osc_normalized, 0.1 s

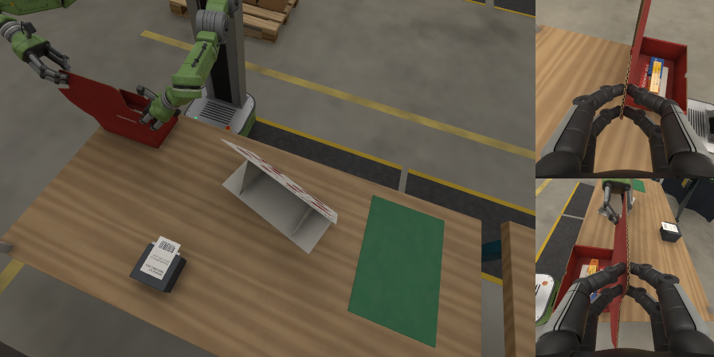R 720 -97 1097, 15 78 -61, 97 0 24, 0, tips 19 -4 145, 18 9 146, -18 4 145, -18 -9 146. L 718 166 1005, 16 -69 -71, -97 -24 1, 0, tips 19 7 146, 18 -5 145, -18 -9 146, -18 4 145. Base. Camera 1125 724 1716, -44 -12 -89, -35 94 4

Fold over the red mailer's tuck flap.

[-0.039, 0.003, -0.013, -0.001, -0.147, 0.006, 0.99, 0.000, 0.000, 0.000, 0.000, 0.000, 0.000, 0.000, 0.000, 0.000, 0.000, 0.000, 0.000, 0.000, 0.000, 0.000, 0.000, 0.000, 0.000, 1.00, 0.000, 0.000, 0.000, 0.000, 0.000, 0.000, 0.000, 0.000, 0.000, 0.000, 0.000, 0.000, 0.000, 0.000, 0.000]
